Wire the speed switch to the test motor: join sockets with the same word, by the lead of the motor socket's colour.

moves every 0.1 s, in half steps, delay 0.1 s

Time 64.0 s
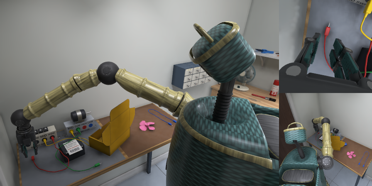C524 R356682446494599509585500552033e464571467

R496546506
R496562505e487542500
R496564502e487542500
R500552500e490532498
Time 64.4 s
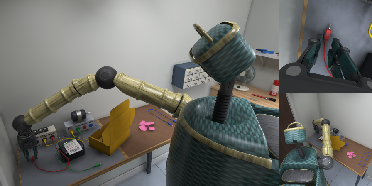C524 R355694447494599509585500552024e461579466

R500532500e495520498
R500514500e497510499
Re500502500
R500502500503500501476
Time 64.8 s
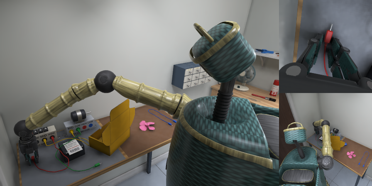C524 R355698447494599509585500552024e461582466

hold
R500502500500500500500
hold
hold
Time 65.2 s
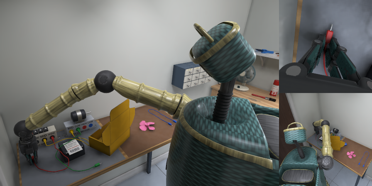C524 R355698447494599510585500552013e461582466

hold
R505474504
R512444510
R523414518e529434530
R534404523
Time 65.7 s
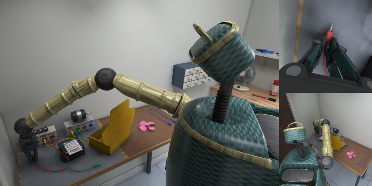C524 R356693449494599510585500552013e462577467

R545408535500498500500
R557418545
R570436554e560422555
R580452560e563432562
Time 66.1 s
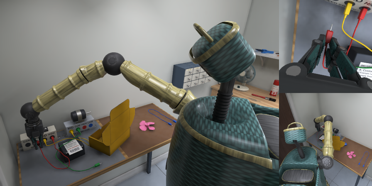C524 R365674456493599510585501553013e472559476

R587470565e566440563
R590482566502498499500e567446560
R592494565
R592500565
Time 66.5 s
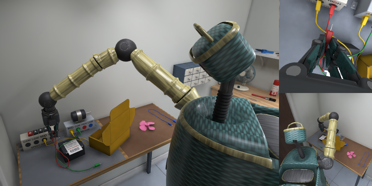C524 R386666471492599511584501554013e490542492

R592506565
R592510565e564474555
R589522564500498500500e560484555
R582534564e549492547
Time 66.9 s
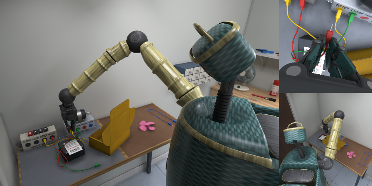C524 R405668485492599511584501554013e504536503

R571552560e532506540
R554566558e515520533
R536572553e498530528
R520568548502500499500e490534523
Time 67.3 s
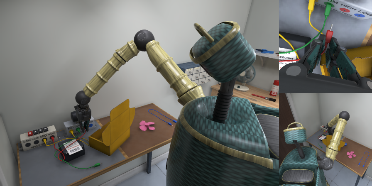C524 R419680498492599510584501555013e508539511

R508552534
R503534523
R499514512
hold
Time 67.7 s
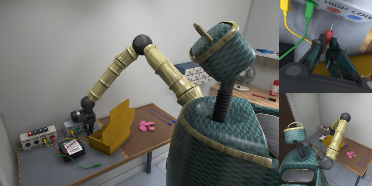C524 R421690505492599511584501555013e506544513

hold
hold
hold
R491500505502498499500
R482498509
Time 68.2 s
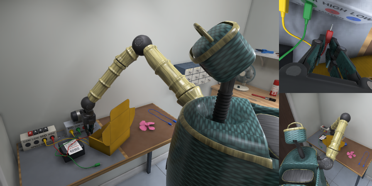C524 R421690506492599511584500555013e506544513

R482498509
R487500509
R491500509
R495500507
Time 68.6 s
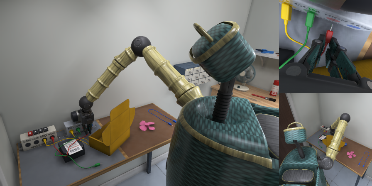C524 R418690508493599511583500556013e505546514

R495498507
R493498508
R493498508
R492498511500500500500
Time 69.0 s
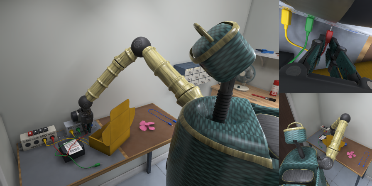C524 R416690510493599511583500555013e504547515

R491500514e504512512
R489500517
R490500516
R489500517
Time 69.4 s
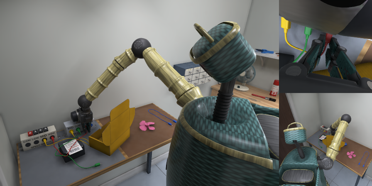C524 R415690511494599510583500556013e505550517

R491500514
hold
hold
hold
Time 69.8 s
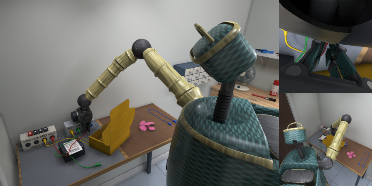C524 R415690512494599510583500556013e505550517

hold
hold
hold
hold
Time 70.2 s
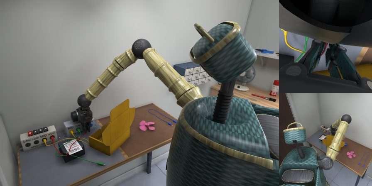C524 R415690512494599510583500556013e505550517

R497500504
R503502496
hold
R503500496
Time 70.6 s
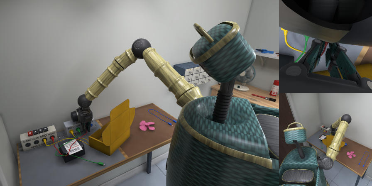C524 R415690512493599510583500555013e505549516

hold
hold
R500498500
hold
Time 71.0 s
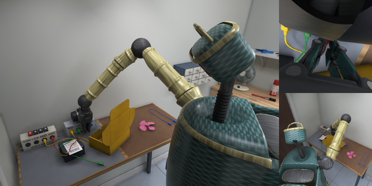C524 R415690512493599511583500556013e505548516

hold
hold
R501500497501500502521
hold
hold
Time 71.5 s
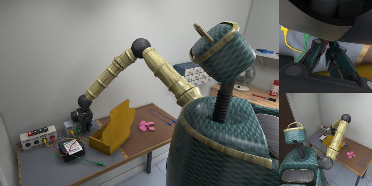C524 R415690512492599511583500555019e505548516

R500498500
R502488499
R503464496499500498500
R509438495499506498500
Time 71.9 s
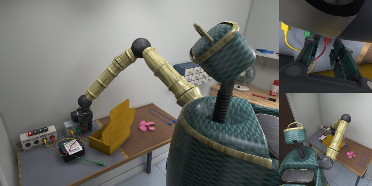C524 R415689512492599511583500555034e505548515

R523418502500518500500e543448496
R541420515500530500500e553444498
R563444535499538498500e557452502
R578472552499544498500e557462507
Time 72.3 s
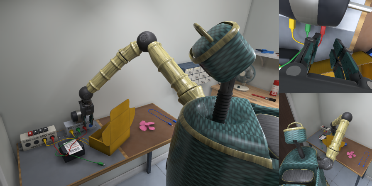C524 R421672514494599512591500541034e517535515

R586492562499546498500e556468512
R587498561499546498500e550472510
R589500560500550500500e548474507
R587500561500552500500e547476505
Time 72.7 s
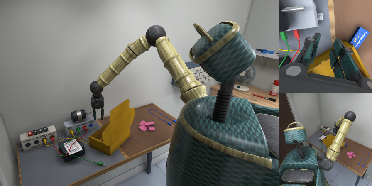C524 R438670525498599512599500513034e526530517

R590500562499552498500e545478504
R590500562499552498500e543480505
R588500563499554498500e540482504
R588500558499556498500e539484502
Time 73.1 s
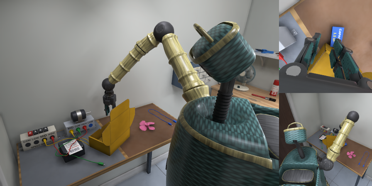C524 R459670540503599511595500469034e539524519

R591500555501558497500e538484500
R595498550502558499500
R598500542500556500500
R600500537499556498500e538482496
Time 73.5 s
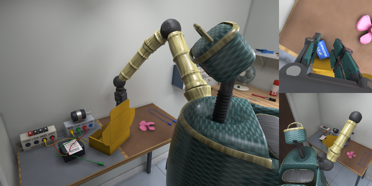C524 R479670552508599509573500432034e549520519

R601498536499558498500e540482495
R601500534500556500500e538482494
R601500534502556499500e538484494
R600500532501556497500e536486495
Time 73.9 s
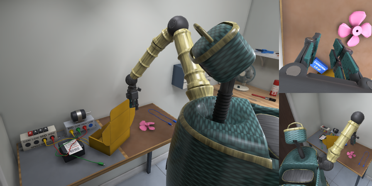C524 R499670559510599504543500410034e556517518

R601500531499556498500e514484484
R602500528499554498500e497480477
R602498524500554500500e483480471
R604498514500552500500e481482472
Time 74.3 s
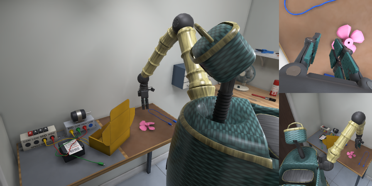C524 R524671567511599499496499400034e560513514

R606498504501550497500e483484475
R606500497501550497500e497486481
R605502489500548500500e499490485
R605508486500546500500e504496494
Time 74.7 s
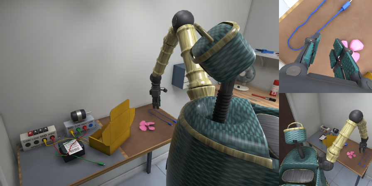C524 R544671568510599496463500407034e560510511

R599520487499542498500e497506508
R591534489499540498500e500516522
R574544491501534497500e510522533
R555542494502526499500e517524534
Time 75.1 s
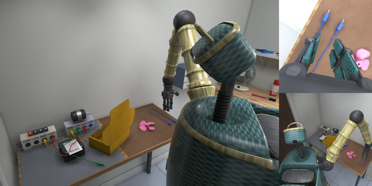C524 R566675565508599492435499424034e561511513

R539532493500518500500
R524520494499510498500
R510508497
hold
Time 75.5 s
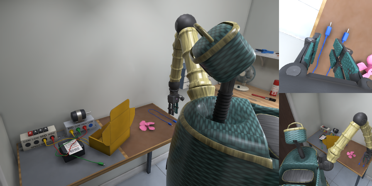C524 R575682564507599491424499435034e564516519

hold
R499520494500502500490
R498542487500504500500
R499556489
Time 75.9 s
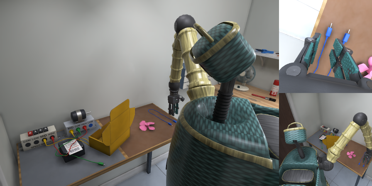C524 R575684564507599491424500435032e564517520

R500556496503502501500
R499542498
R498526496
R499512498500500500500
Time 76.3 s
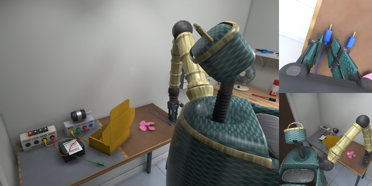C524 R575696563507599492423500437024e564525528

hold
hold
R501498497500500500476
hold
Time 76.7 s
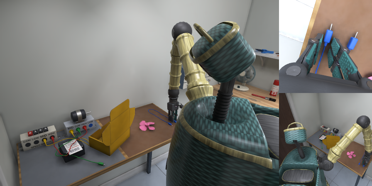C524 R575697563507599492423500437024e563526529

hold
hold
hold
hold
R496472502500498500500e504480482
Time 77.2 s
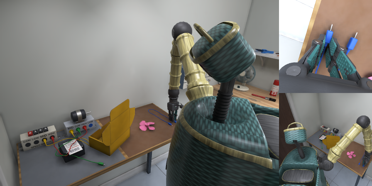C524 R575697563507599492423500437013e563526529

R493440504500494500500e501458459
R486412507500484500500e496442439
R479398511500474500500e496438430
R472392519499468498500e497440429
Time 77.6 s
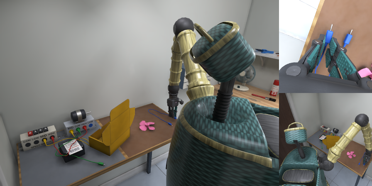C524 R574686564507599492426500432013e564518521

R468394525499466498500
R467400533500464500500e489456436
R465406533500462500500e465466437
R461408533500462500500e456472441
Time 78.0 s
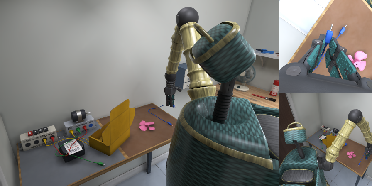C524 R566661570509599494449500414013e561504502

R458408533500462500500e450478447
R461414533500462500500e449486452
R464418534500462500500e467488458
R464420534500462500500e472488463
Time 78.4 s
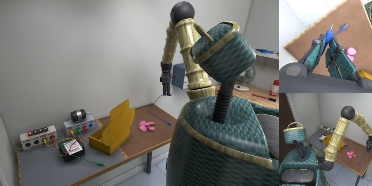C524 R559644577510599497472500404013e552501494

R463420533500462500500e482488469
R460418532502462499500e478492471
R461418529502462499500e484494472
R461418529500462500500e477496473
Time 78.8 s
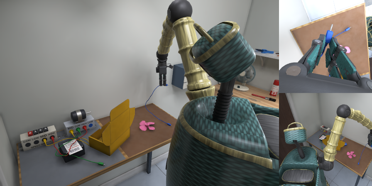C524 R550626584511599500501500400013e548499486

R459416530500462500500e489494479
R456416527500462500500e491496482
R456414525500462500500e488496481
R454412524500462500500e502494486
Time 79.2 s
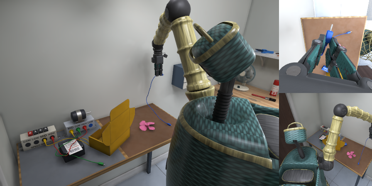C524 R540606591511599504533500406013e544498480

R450410521500462500500e498496487
R449408519500462500500e486500487
R447406518500464500500e496498493
R446410514500468500500
